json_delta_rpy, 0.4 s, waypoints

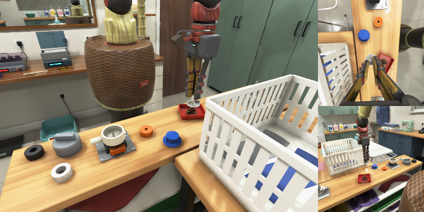R 574 -96 146, 0 1 -100, -95 30 0, 13. Camera 835 -527 391, -60 61 -52, 71 71 1

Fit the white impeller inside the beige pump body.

{"arm": {"position": {"x": -59.2, "y": -143.2, "z": -0.6}, "rotation": {"roll": -0.5, "pitch": 0.2, "yaw": 0.0}, "grip": 0.00}}
